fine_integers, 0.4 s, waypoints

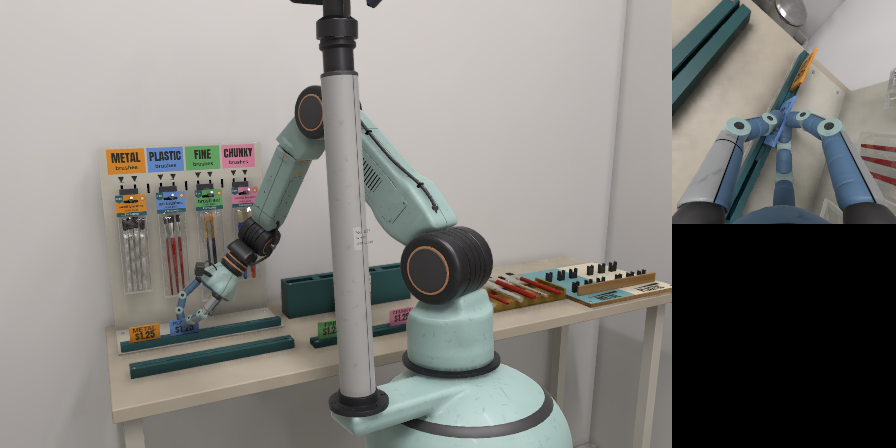R 463 347 950, 7 70 -71, 100 0 10, 0, tips 0 -9 147, 6 5 145, -7 4 145. Base. Camera -741 577 1410, 87 -44 -20, -46 -89 -1
46329,34733,95049,-17583,-18282,-8201,48,0,-870,14681,642,502,14495,-667,416,14503,0,0,0

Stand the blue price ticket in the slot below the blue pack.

46284,34580,94830,-17491,-18176,-8362,0,0,-968,14681,553,503,14497,-559,424,14503,-1,0,0
